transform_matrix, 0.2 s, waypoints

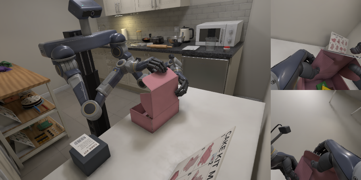R 547 65 264, 81 22 -54, 55 -2 83, 21, tips 15 29 124, 21 65 125, 4 65 125, -12 66 122, -28 68 109. L 601 88 150, -5 -88 -47, -100 6 -1, 4, tips 15 -40 123, 21 -59 125, 4 -59 125, -12 -60 122, -27 -61 109. Base. Camera 943 -572 546, -62 65 -45, 76 65 -11
right matrix: -0.179 0.554 0.813 0.547 0.974 -0.015 0.225 0.065 0.137 0.833 -0.537 0.264; gripper: 0.021; thumb: 0.015 0.029 0.124; index: 0.021 0.065 0.125; middle: 0.004 0.065 0.125; ring: -0.012 0.066 0.122; little: -0.028 0.068 0.109
left matrix: -0.041 -0.998 -0.046 0.601 -0.465 0.060 -0.883 0.088 0.884 -0.015 -0.466 0.150; gripper: 0.004; thumb: 0.015 -0.040 0.123; index: 0.021 -0.059 0.125; middle: 0.004 -0.059 0.125; ring: -0.012 -0.060 0.122; little: -0.027 -0.061 0.109
base: 0.000 0.000 0.000

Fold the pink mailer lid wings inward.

right matrix: -0.177 0.556 0.812 0.546 0.975 -0.016 0.223 0.065 0.137 0.831 -0.539 0.263; little: -0.028 0.067 0.109
left matrix: -0.040 -0.998 -0.046 0.601 -0.465 0.059 -0.883 0.088 0.884 -0.014 -0.466 0.150; gripper: 0.001; thumb: 0.016 -0.042 0.122; index: 0.021 -0.057 0.124; middle: 0.004 -0.058 0.124; ring: -0.012 -0.058 0.121
